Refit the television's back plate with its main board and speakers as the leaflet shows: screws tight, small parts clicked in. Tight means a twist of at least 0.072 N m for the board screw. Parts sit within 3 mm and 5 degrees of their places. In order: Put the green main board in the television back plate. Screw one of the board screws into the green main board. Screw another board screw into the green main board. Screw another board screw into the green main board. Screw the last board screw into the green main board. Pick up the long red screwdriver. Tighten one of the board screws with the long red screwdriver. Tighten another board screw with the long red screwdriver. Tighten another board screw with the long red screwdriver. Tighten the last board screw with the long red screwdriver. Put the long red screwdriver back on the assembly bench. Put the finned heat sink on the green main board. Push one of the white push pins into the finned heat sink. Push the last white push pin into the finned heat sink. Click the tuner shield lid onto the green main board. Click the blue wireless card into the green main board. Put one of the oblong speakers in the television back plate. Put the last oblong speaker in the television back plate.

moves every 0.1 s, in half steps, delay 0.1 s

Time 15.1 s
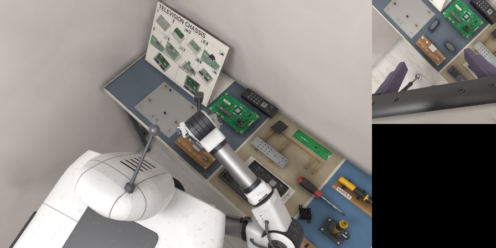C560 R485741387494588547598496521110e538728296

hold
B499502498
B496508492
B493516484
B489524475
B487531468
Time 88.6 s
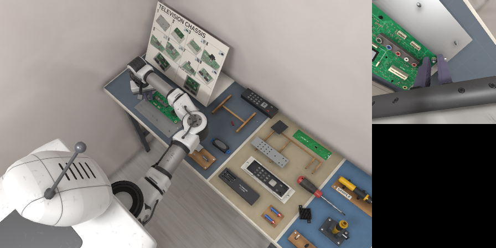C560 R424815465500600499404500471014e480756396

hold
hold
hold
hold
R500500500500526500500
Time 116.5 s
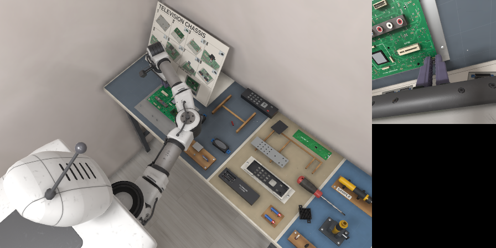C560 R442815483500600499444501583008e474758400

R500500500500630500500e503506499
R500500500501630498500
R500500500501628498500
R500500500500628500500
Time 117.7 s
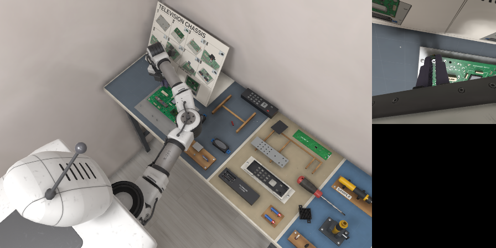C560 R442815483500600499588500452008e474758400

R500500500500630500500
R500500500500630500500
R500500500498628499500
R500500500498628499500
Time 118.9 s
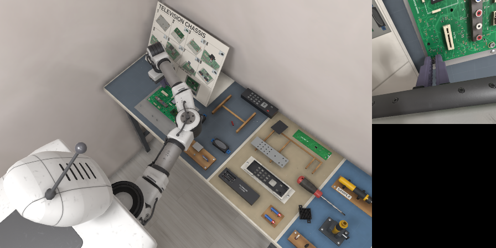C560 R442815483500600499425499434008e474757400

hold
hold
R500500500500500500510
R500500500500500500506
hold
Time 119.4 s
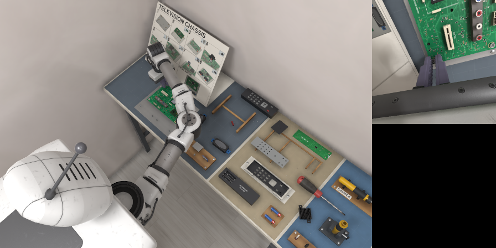C560 R442815483500600499425499434008e474761400

hold
R500500500500492500500
R500500500500450500500
R500500500500404500500
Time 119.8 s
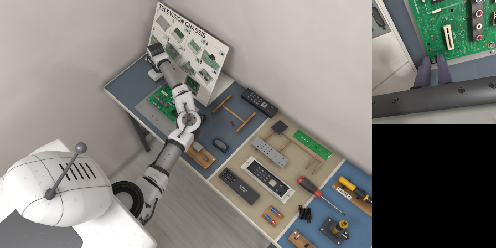C560 R442815483500600499426499433014e474761400

R500500500500378500500
R500500500500372500500
R500500500500370500500
R500500500500370500500
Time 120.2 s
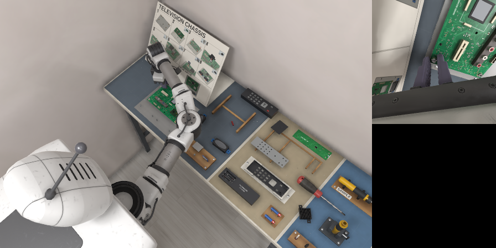C560 R442815483500600499491499400014e474760400

R500500500500370500500
R500498500500372500500
R500498500500372500500
R500500500500370500500
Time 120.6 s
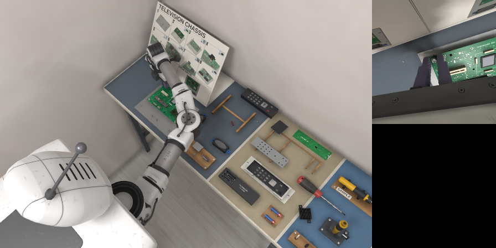C560 R442815483500600499572499430014e474759400

R500502500500370500500
R500500500500370500500
R500500500499372502500
R500500500499370502500
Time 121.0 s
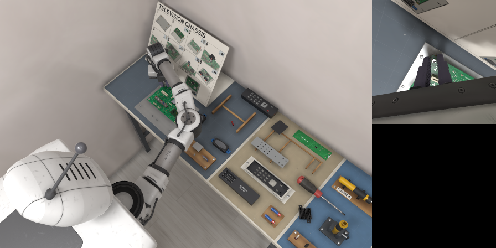C560 R442815483500600499599500512014e474758400

R500500500500370500500
R500500500500370500500e500504500
R500500500500372500500
R500500500500372500500
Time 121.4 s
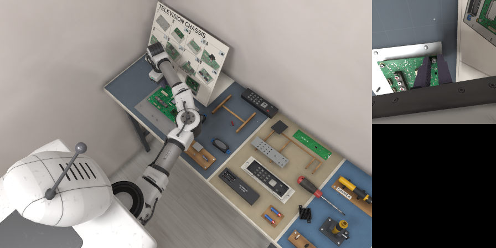C560 R442815483500600499553501585014e474758400

R500498500500370500500
R500500500500370500500
R500500500499370502500
R500500500499372502500
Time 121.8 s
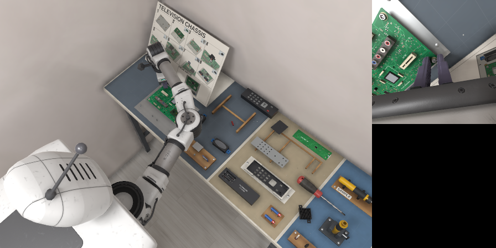C560 R442815483500600499468501595014e474758400

R500500500500372500500
R500500500500370500500
R500500500500370500500
R500500500500378500486
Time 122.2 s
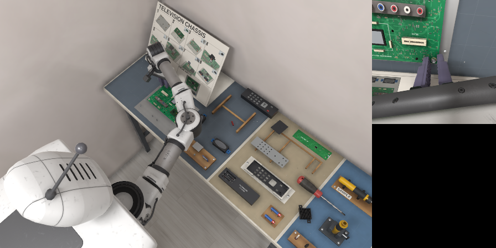C560 R442815483500600499406500535014e474758400

R500500500500420500500
R500500500500466500500
hold
R500500500
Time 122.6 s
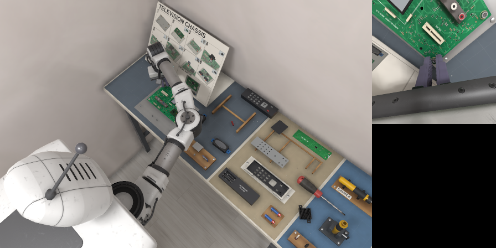C560 R442815483500600499402500479009e474757400

hold
R500500500500508500500
R500500500500550500500
R500500500500596500500
R500500500500622500500
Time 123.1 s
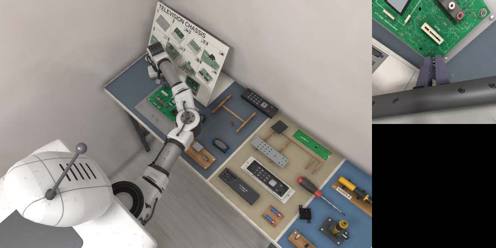C560 R442815483500600499402500482008e474757400

R500500500500628500500
R500500500500630500500
R500500500500630500500
R500500500500628500500
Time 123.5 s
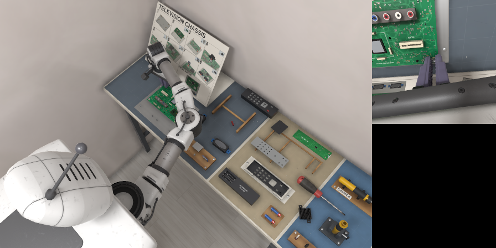C560 R442815483500600499427501569008e474757400

R500500500500628500500
R500502500500630500500
R500502500500630500500
R500502500500630500500
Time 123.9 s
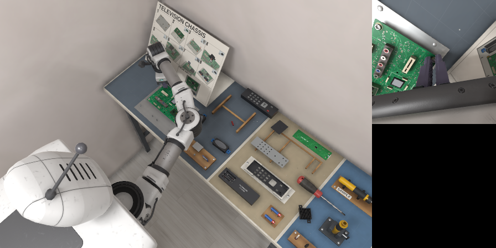C560 R442815483500600499507501600008e474757400

R500502500500630500500
R500502500500630500500
R500502500498628499500
R500502500498628499500
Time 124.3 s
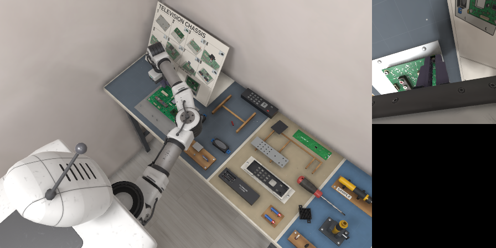C560 R442815483500600499582501557008e474756400

R500502500499630497500
R500502500501630498500
R500502500501630498500
R500502500500628500500
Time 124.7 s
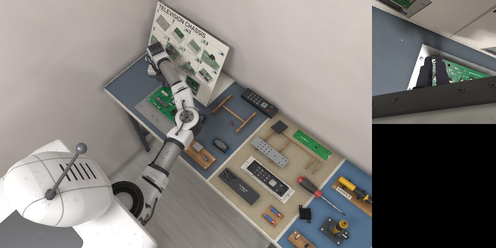C560 R442815483500600499596499472008e474755400

R500502500500628500500
R500502500500630500500
R500502500500630500500
R500502500500630500500
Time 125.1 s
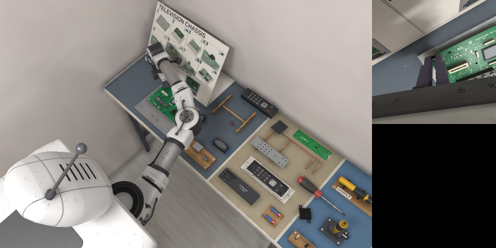C560 R442815483500600499549499413008e474755400

R500502500500630500500
R500502500500630500500
R500502500500620500500
R500502500498580499500
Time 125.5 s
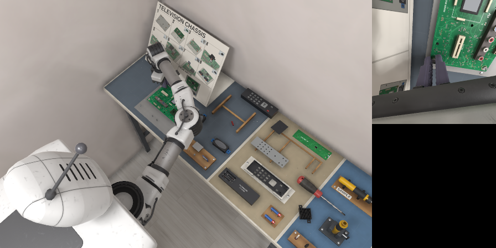C560 R442815483500600499453499412008e474754400

hold
R500502500500506500500
hold
hold
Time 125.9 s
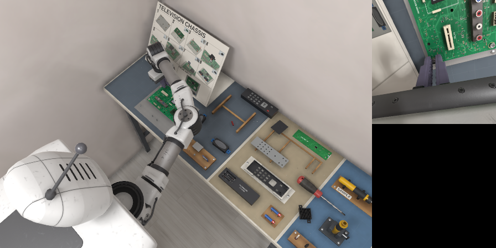C560 R442815483500600499425499434008e474753400

R500502500500500500510
R500502500500500500506
hold
hold
hold
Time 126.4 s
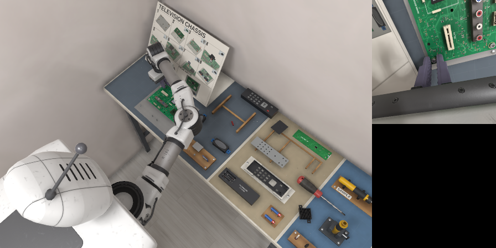C560 R442815483500600499425499434018e474753400

hold
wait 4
R503482495500494500500
R506462487500482500500
R513448465500458500500
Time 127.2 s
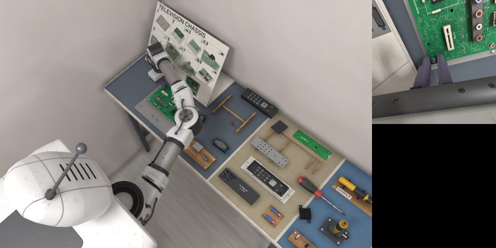C560 R442814483500600499426499433014e474753400

R519448441500432500500
R530458419499406502500
R534468413499390502500
R534480413500384500500
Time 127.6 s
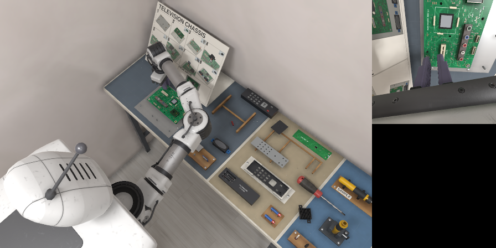C560 R446804473500600499460499408014e484748392

R530486419500382500500
R527490425498382499500e551508442
R525494431497382501500
R524496432497382501500
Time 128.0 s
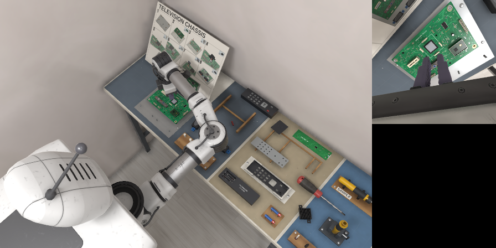C560 R452801456500600500539500408014e497747379

R524496437499382502500
R523498438500380500500
R523500441500380500500
R523500441500382500500
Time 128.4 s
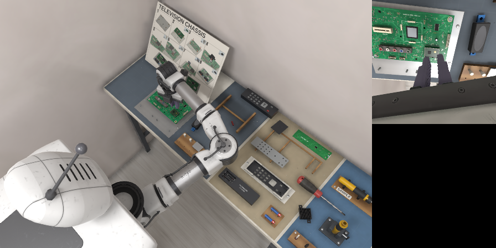C560 R456800445499600499590500455014e505749368

R523500438497382501500e528524449
R523502438498382499500e525526450
R523502438500382500500e525518442
R524504437499382502500e524514437
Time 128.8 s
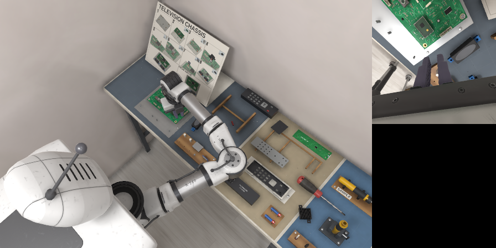C560 R461800431500600499590501544014e510753358

R526502433499382502500e522488429
R528504430500380500500e519488425
R529504424500380500500
R530514415497382501500
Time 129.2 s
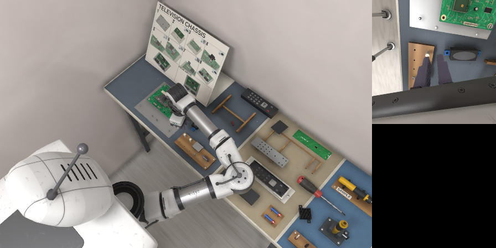C560 R465801420499600499539501592014e515752344

R534518410497384501500
R531522413500396500500e506500397
R528528423500412500500e501498406
R520532446500440500500e497504434
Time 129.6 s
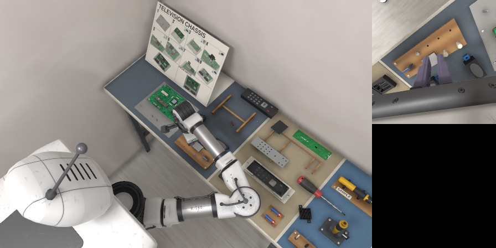C560 R472804401499600499453500588014e517756324

R511534471499466502500
R505522489497486501500
hold
hold
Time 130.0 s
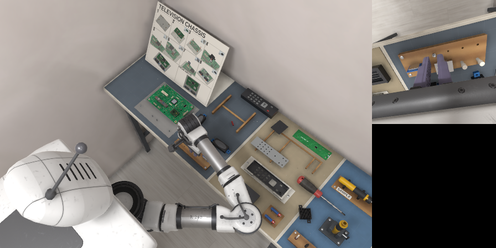C560 R475810393499600499430500571014e517758315

hold
R499512502
R499522502
R499526502
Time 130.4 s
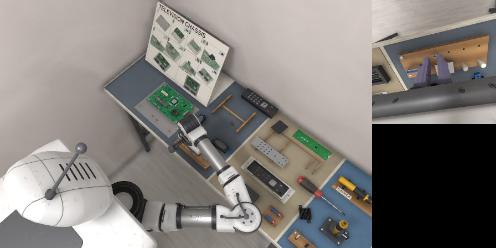C560 R474811393499600498429501571014e517758315

R500522500
hold
R500506500
hold
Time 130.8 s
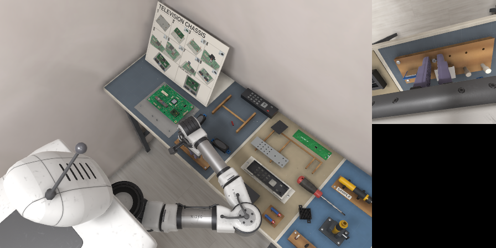C560 R474815393499600498429501571014e517760315

R500500500500500500486
hold
hold
hold
hold
